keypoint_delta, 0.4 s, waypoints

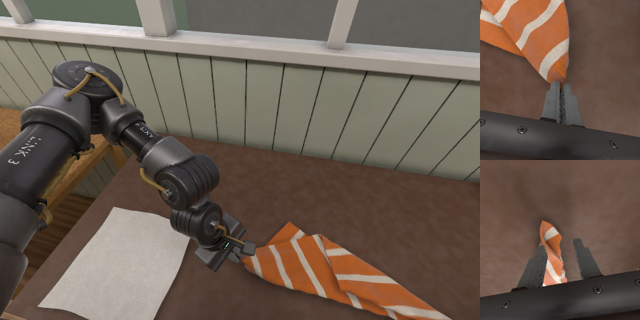R 494 574 43, -35 93 15, -23 7 -97, 39. L -9 565 217, 34 94 3, -61 24 -75, 4. Base. Head 9 46. Camera 627, 0 72 70, 100 0 0

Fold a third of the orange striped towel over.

R507454512502500499503500499 L500500500503499503497501496 B500500499
